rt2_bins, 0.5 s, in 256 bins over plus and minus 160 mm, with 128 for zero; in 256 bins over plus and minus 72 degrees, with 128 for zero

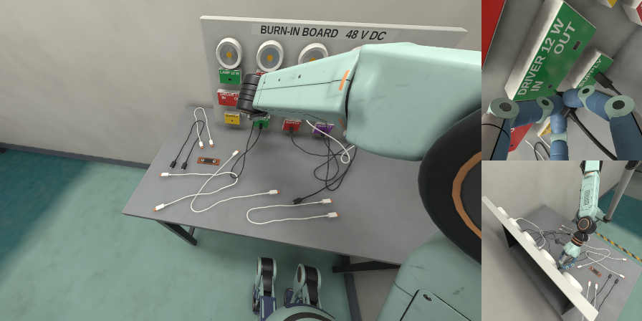R 586 255 956, 75 3 -66, -66 -2 -75, 4, tips 0 -6 141, 12 3 143, -12 3 144. Base. Head 10 54. Camera 74 223 1323, 58 10 -80, 17 -99 0

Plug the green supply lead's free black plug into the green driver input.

0 136 128 128 128 128 128 238 128 128 128 127 128 127 128 128 128 128 128 128 128 128
